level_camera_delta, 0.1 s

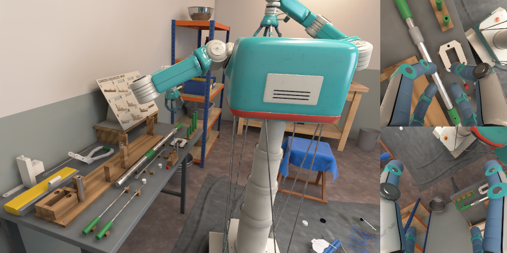R 384 5 1179, 0 100 0, -100 0 9, 126, tips 0 -73 123, 72 0 123, 0 72 123, -72 0 123. L -69 370 1174, 17 96 20, 98 -18 4, 30, tips 0 22 123, 22 0 123, 0 -21 123, -22 0 123. Base. Camera 584, 2 37 93, 100 -4 0

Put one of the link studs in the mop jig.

R500500500i500500500m500500500r500500500 L497507471484482496501t500500500i500500500m500499500r500500500 B500500500
